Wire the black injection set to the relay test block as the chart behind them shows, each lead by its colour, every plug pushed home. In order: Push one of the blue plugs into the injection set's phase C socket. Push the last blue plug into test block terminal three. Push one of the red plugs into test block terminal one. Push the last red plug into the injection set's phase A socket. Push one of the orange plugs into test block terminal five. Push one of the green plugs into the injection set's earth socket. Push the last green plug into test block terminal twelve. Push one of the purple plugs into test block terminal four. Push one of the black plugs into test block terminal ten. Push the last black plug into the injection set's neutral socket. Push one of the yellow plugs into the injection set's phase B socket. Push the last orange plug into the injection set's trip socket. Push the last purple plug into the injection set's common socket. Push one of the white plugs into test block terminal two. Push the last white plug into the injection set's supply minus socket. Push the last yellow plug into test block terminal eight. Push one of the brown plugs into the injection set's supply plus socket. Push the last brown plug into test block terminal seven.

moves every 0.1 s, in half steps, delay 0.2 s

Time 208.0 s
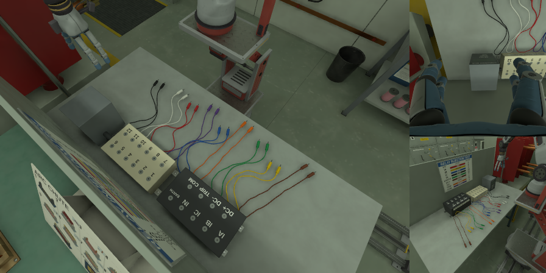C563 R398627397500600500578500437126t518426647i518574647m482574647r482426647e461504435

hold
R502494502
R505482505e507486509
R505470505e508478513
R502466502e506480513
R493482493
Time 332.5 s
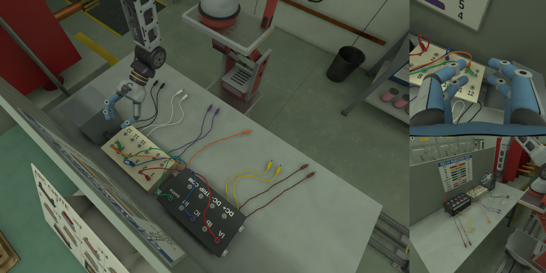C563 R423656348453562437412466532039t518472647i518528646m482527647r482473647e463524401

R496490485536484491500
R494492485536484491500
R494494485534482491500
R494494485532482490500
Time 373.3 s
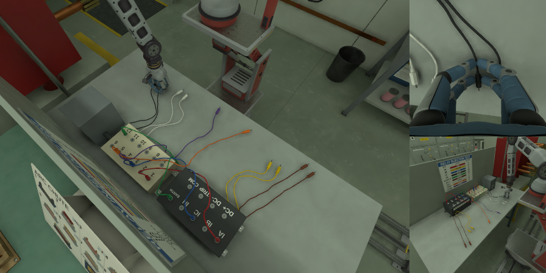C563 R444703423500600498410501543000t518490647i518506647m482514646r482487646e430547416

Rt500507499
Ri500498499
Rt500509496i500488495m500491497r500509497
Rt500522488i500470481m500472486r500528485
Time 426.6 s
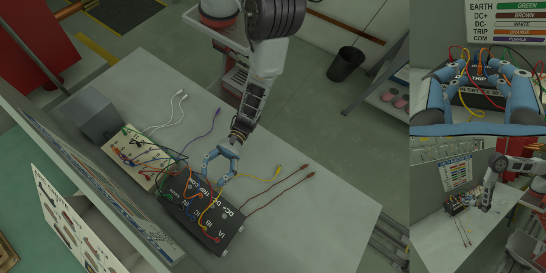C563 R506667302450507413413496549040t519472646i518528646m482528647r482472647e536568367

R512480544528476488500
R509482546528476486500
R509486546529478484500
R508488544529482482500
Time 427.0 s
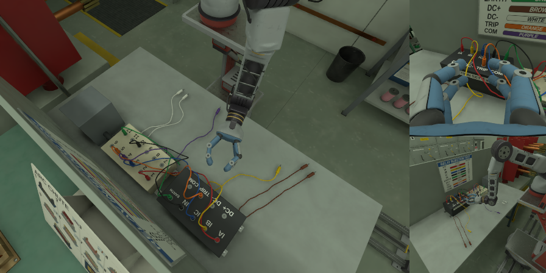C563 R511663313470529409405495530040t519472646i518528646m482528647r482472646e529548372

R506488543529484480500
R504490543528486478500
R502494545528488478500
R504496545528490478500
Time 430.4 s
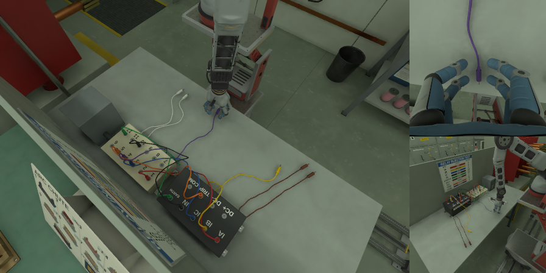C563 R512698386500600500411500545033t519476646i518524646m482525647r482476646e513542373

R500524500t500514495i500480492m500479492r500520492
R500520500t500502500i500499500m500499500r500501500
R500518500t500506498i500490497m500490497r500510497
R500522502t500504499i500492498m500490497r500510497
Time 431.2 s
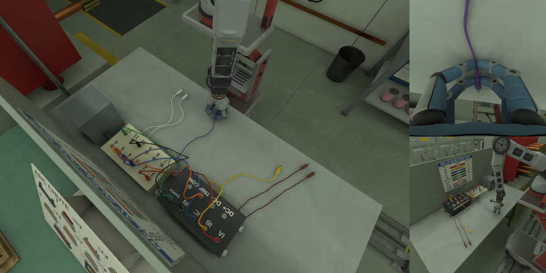C563 R512704386501600500411501545001t518489642i518506642m482512642r482488642e512548370

Rt500495504i500506503m500502503r500499503
Rt500505499i500491496m500487496r500514496
Rt500518491i500473484m500470484r500530484
Rt500526484i500463473m500459473r500541473
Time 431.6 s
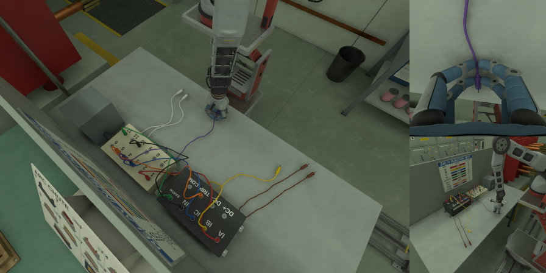C563 R512704386501600500411501546004t518489643i518509643m482512643r482488643e512548370

R498520502t500525485i500467475
R498510502
R498496500i500468476m500461474
R501474496500500502500
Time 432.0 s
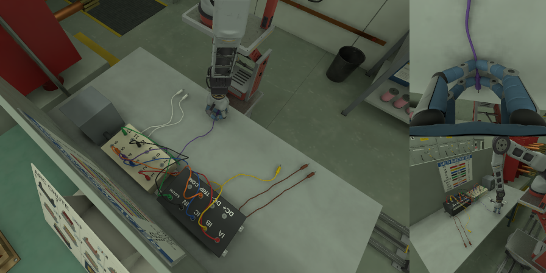C563 R512704386501600500411501545000t519492642i518504641m482510642r482489643e512548370

R500448488t500525485i500467475m500461472r500541471
R500420474496498501500
R498406457492498501500m500460471r500541470
R498404445484496500500t500525484i500466474m500459471
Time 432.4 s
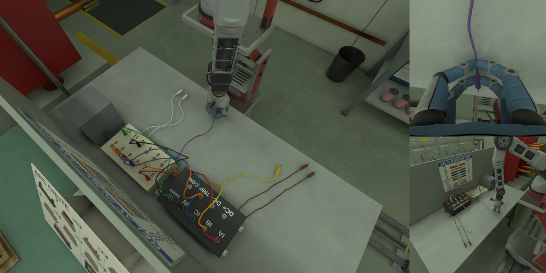C563 R512694383500600499411500545000t519492643i518504642m482510643r482489644e513537376

R495410435476494500500r500542470
R491418426467492503500i500465474
R489424422463492503500m500459470
R487434421463492505500t500526484
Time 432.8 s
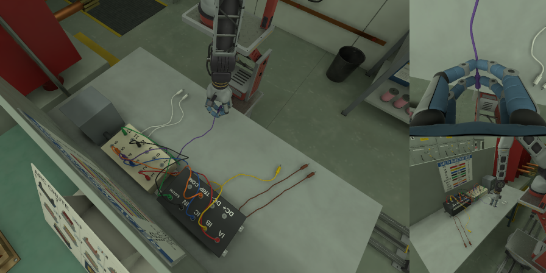C563 R511675370500598482409507541000t519492643i518504642m482510644r482489644e512519388

R486442419461492504500i500465473
R486450419461492506500m500458469r500543469
R483454423461492506500
R483462425460494508500
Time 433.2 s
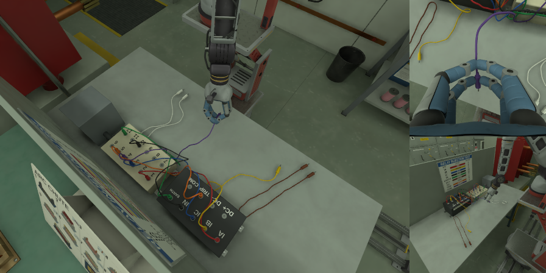C563 R509663352499590457406514532000t519494642i518503642m482510644r482489644e510513394

R478468426460494508500r500543468
R480474428462496511500
R478478430462496513500t499525483i500465472
R481484437465500517500
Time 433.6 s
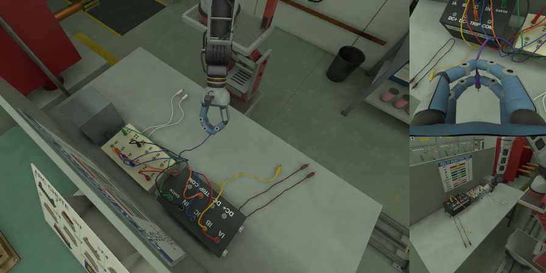C563 R505655336496575434404516524000t519494643i518503642m482510644r482489645e508515392

R480488443469504522500
R485492447470508526500
R483496449472512526500
R483498451472514524500
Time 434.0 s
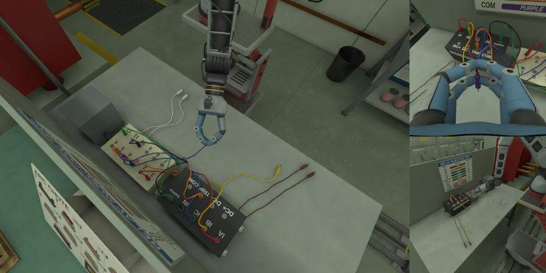C563 R501652323485556418403508523000t519494643i518503642m482510644r482489645e510522385

R481500453471516522500
R481506453471520522500
R481508453471522520500
R479512452471524518500
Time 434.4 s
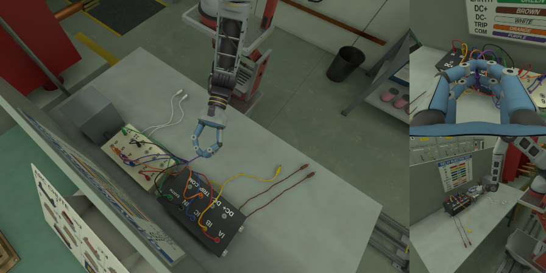C563 R496651312468535412406498533000t519494643i518503642m482510644r482489645e516535377

R476516454471526516500
R478524456474526512500
R480528459474526510500
R483530467477524507500
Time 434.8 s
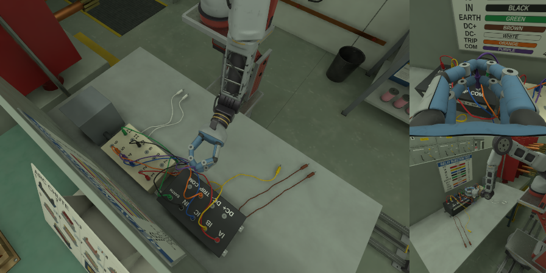C563 R491654303450513414413496550000t519494643i518503642m482510644r482489645e522552369

R487532476483520506500
R490528484490512503500
R494526489496506501500
R495518495
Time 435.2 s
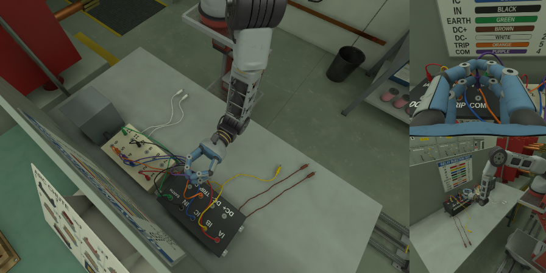C563 R488660297438500421421499562000t519494643i518503642m482510644r482489645e525567365

R498514498
hold
hold
hold
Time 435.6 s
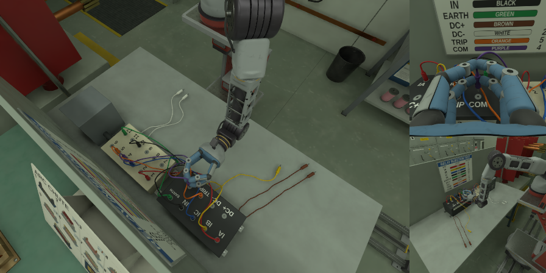C563 R487662297437500422422500563000t519494643i518503642m482510644r482489645e525570365

hold
R500504500
R500510500
R500512500
R500512502
R500512500
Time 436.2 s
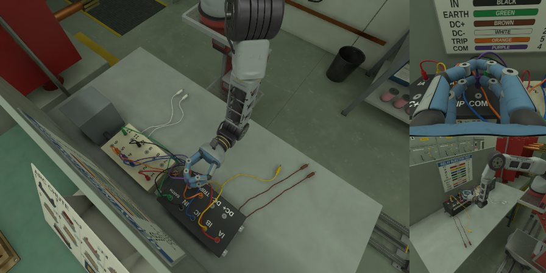C563 R487664297437500422422500563000t519494643i518503642m482510644r482489645e525571365

R500512500
R500512500
R502512500
R502512500
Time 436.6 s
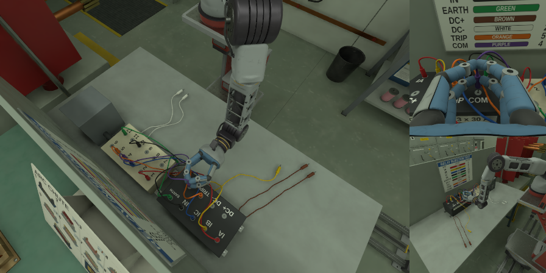C563 R487666297437500422422500563000t519494643i518503642m482510644r482489645e525573364

R500512502
R500514502
R500518502
R500516502
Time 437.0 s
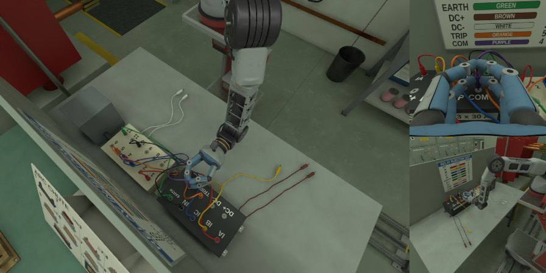C563 R487668297437500422422500563000t519494643i518503642m482510644r482489645e525576364

R500518502
R500520502
R502524502502500498500
hold
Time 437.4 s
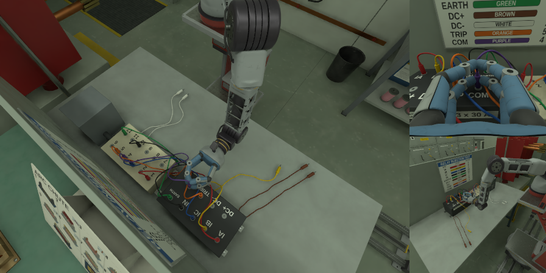C563 R487669297437499422422500563000t519494643i518503642m482510644r482489645e525577364

hold
Rt500524485i500466474m500460471r500539472
R498512500t500525484i500465473m500459469r500540470
Rt500526483i500465472m500458468r500540469
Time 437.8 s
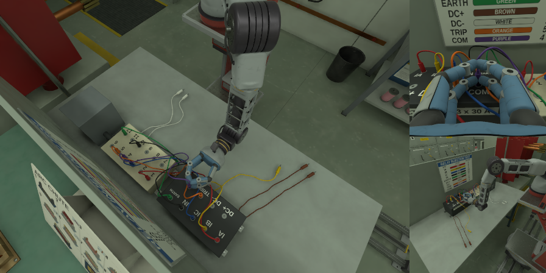C563 R488671297437499422422500563000t519494643i518503642m482509644r482492644e525578364

hold
R498510500t499521487i500470478m500463474r500535475
R498508500t499504497i500491494m500484491r500514492
R498504500t499485503i500516503m500510501r500488501
R500502500t499479503i500525504m500519502r500480502
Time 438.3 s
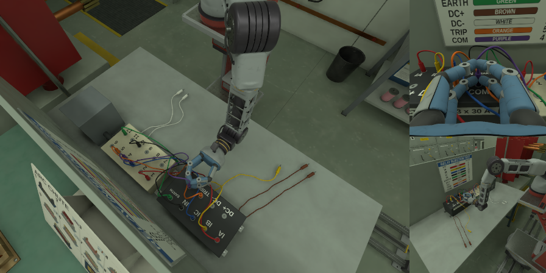C563 R488671297437499422422500563000t519493643i518503642m482509644r482492644e525578364

R502500500t499478504i500525505m500522503r500477503
R504498503t500489501i500514502m500515502r500485502
R512496514500498500500t500498501m500505501r500495501
R524494530500496500500i500501500
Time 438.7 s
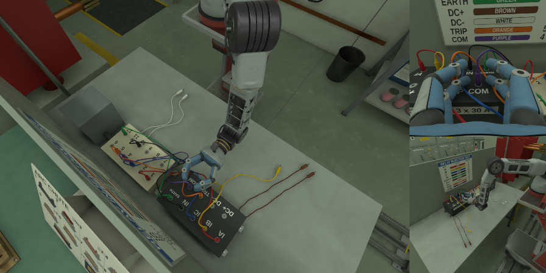C563 R488671298437500422422500563040t518471647i518527647m482528647r482472646e526578364

R535488548504488501500t500501500m500499500r500502500
R540484558512480500500
R533478563520476501500r500501500
R526476558524474500500
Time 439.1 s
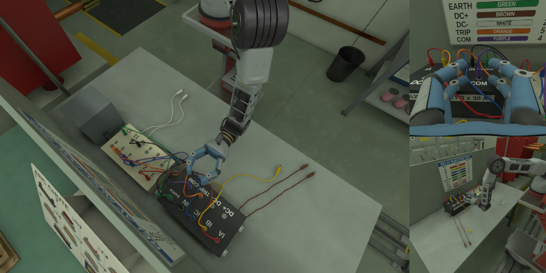C563 R495669306444503417417498556040t518472647i518528646m482528647r482472647e529572365

R516476553527474498500
R509478552529476496500
R504480553531478494500
R500482553532478490500
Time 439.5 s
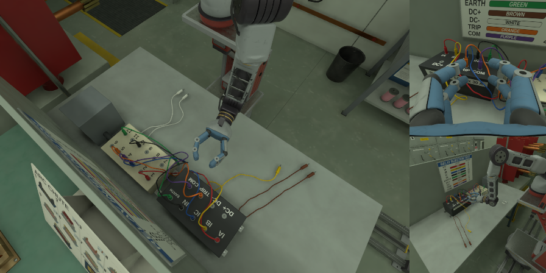C563 R499664318460520411408490539040t518472647i518528646m482528647r482472647e525557368

R496484552532480487500
R492486553531484484500
R492488555531486482500
R487490559531488480500
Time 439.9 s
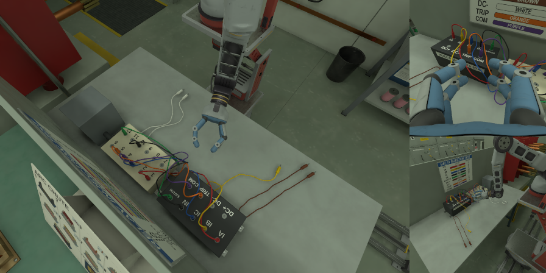C563 R499662328473540412404490525040t518472647i518528646m482528647r482472647e518545372

R485492560531492478500
R483496560531496478500
R480500566533502481500
R475502571534506487500
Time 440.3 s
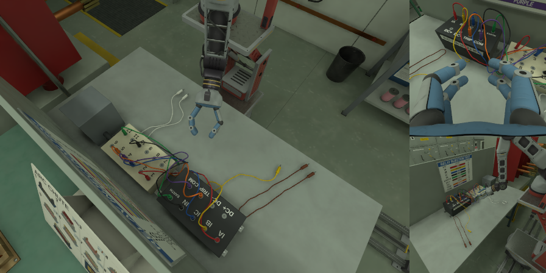C563 R497660341486561422401499517040t518472647i518528646m482528647r482472647e507529381

R473506573536510491500
R469510570536512491500
R468516570536514491500
R466518570536516491500
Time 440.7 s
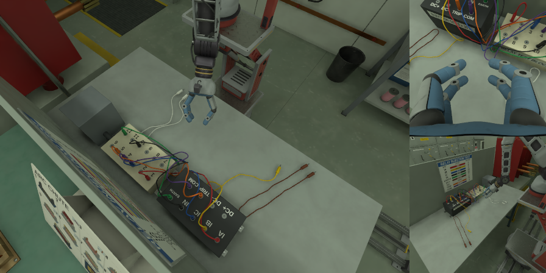C563 R491662358489581442403504523040t518472647i518528646m482528647r482472647e498517392

R463524571536516491500
R461528575534518489500
R462534579532520489500
R463536586532522489500
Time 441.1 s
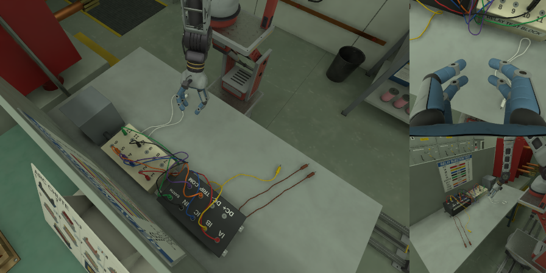C563 R485666372489592462406503534040t518472647i518528646m482528647r482472647e493514395

R465542588530522488500
R467548590528524488500
R469558584526524488500
R469566576524524487500
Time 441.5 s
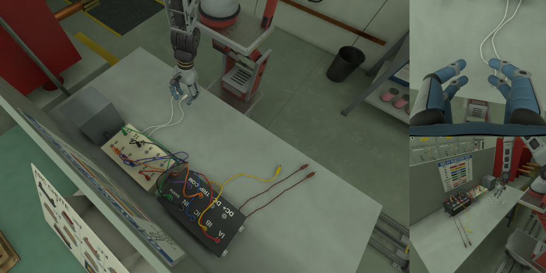C563 R477675390494599484413502548040t518472647i518528646m482528647r482472647e482517396

R471570560518520490500
R479564543509516495500
R488552525
R495536509502504502500
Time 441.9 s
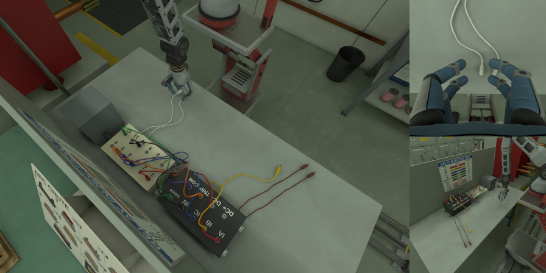C563 R471690406501600500422501563040t518472647i518528646m482528647r482472647e462534393

R498522502
hold
hold
hold
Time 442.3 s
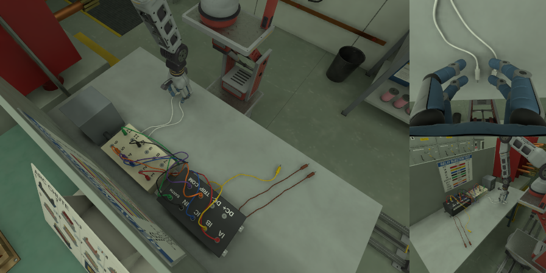C563 R470695407500600500423500564040t518472647i518528646m482528647r482472647e460540390

R504510501500502500500t500502500i500498500m500497500r500502500
R506518501t500505500i500495500m500494500r500505500
R504524501500502500500t500505500r500505500
R502524500t500505500i500495500m500494500r500505500
R500526498t500505500i500495500m500495500r500505500
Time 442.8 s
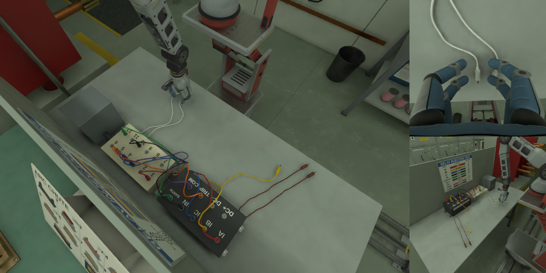C563 R471697407500600500424499565034t518475647i518525646m482525647r482475647e459543389

R500526500t500504499i500494499m500493498r500506498
R500524500t500514495i500480493m500479492r500521492
R500520500t500501500i500499500m500499500r500501500
R500518498i500504502m500506502
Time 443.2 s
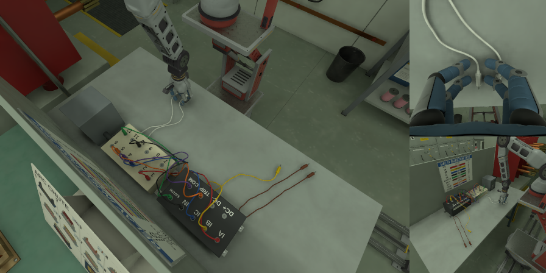C563 R471703407500600500424499565021t518481646i518518646m482517646r482482646e458549386

R498522500t500492504m500509504r500492504
R498524500t500490504i500509503m500510504r500491504
Rt500489505i500510504m500511505r500490505
Rt500488505i500512504m500513505r500488505
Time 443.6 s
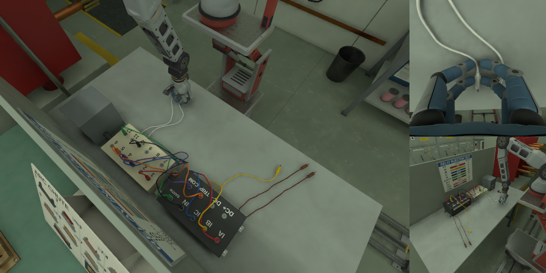C563 R471704407500600500424500565008t518488644i518512644m482512644r482487644e458550386

R498524498500500500500t500486505i500513504m500514505r500487505
Rt500485505i500513504m500515505r500486505
Rt500484506i500514505m500516506r500485506
Rt501483506i500515505m500517506r500484506
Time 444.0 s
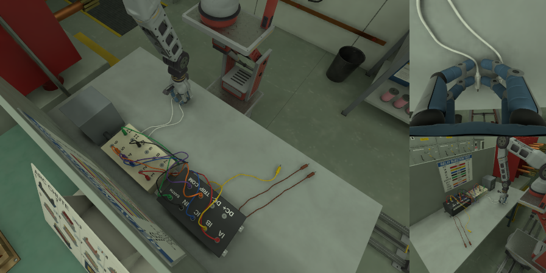C563 R471704407500600500424500565011t518487644i518514644m482513644r482486644e457550387

R500526498t501483506i500515505m500518506r500483506
Rt500491504i500508503m500510504r500491504
Rt500501502i500499502m500500502r500500502
Rt500503501i500497501m500498501r500502501
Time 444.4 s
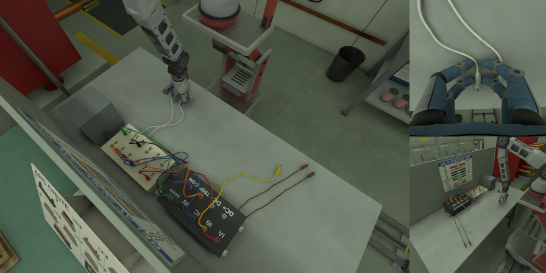C563 R471703407500600500424500565017t519484646i518517646m482516646r482484646e457549387

Rt500504501m500497501r500503501
Rt500505500i500496500r500504500
Ri500496500m500496500
Rt500505500i500496500r500504500
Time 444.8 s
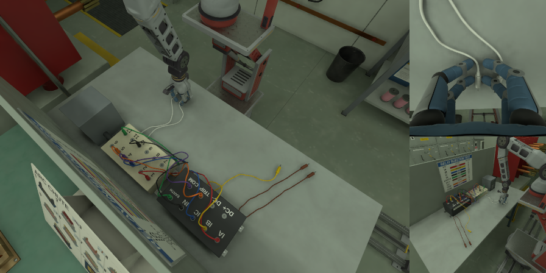C563 R471703407500600499424500565014t518486646i518516646m482515646r482487646e458549387

Ri500496501r500499501
Ri500496501m500501501
Rt500504501i500496501
Rt500504501i500496501m500502501r500499501
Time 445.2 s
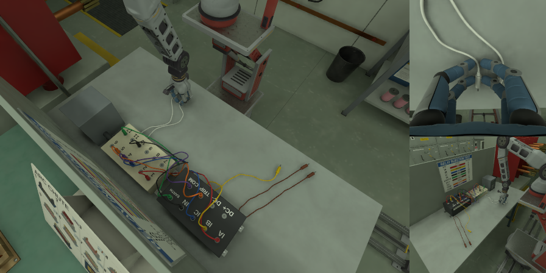C563 R471703407500600499424501565006t518489646i518512646m482514646r482487646e458549387

Ri500496501
Rt500505500i500496500r500498501
Ri500495500
Rt500505500
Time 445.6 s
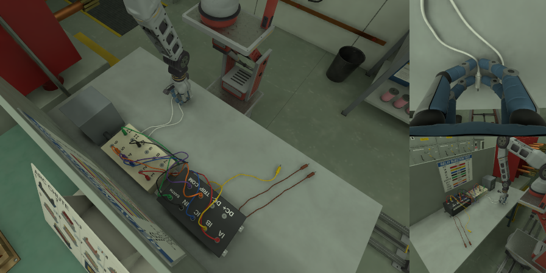C563 R471703407500600499424501565002t518490647i518509646m482514646r482487646e458549387

Rt500505500i500495500m500502501
hold
Rt500505500i500495500
Rt500506500i500495500
hold
Ri500494500
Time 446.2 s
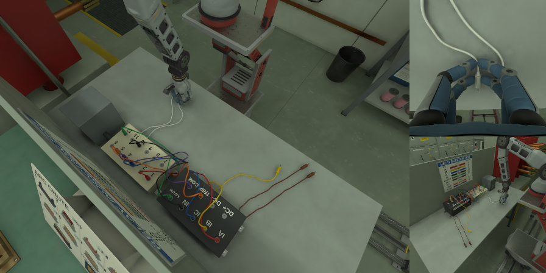C563 R471703407499600498424501565000t518492647i518507647m482514646r482487646e458549387

Rt500507499i500498499
Rt500507497i500491496m500494498r500507498
Rt500521489i500472484m500475488r500526487
Rt501531479i500458468m500460474r500540473
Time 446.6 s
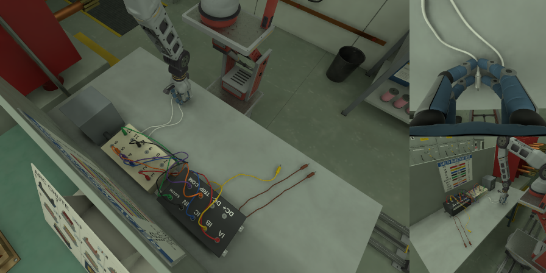C563 R471703407499600498424501565000t518492647i518507647m482515646r482487646e458549387

Rt501534476i500455462m500457468r500543467
R498524502m500458469r500542468
R498516502i500457464m500458470
R498504500
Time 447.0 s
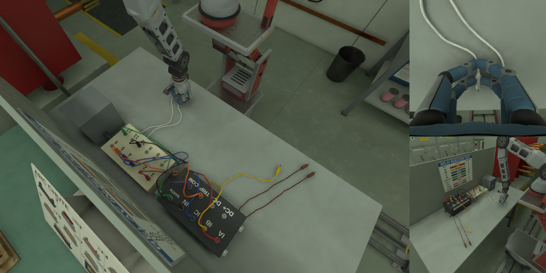C563 R471704407500600499424501565000t518496645i518504645m482512644r482491644e458550386

R499482496
R497456490502498500500
R498428473498496502500
R496412455493492503500
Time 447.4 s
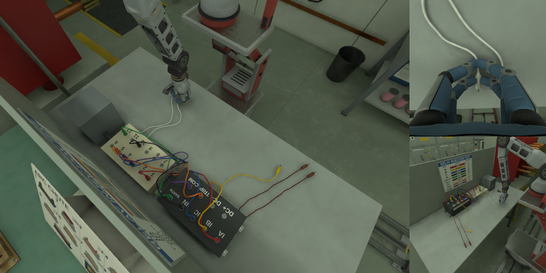C563 R471699406500600500424500564000t518495645i518504645m482511644r482490644e459544388

R495412439487490508500
R492418430480488513500
R489428424473488516500
R486436419469488518500
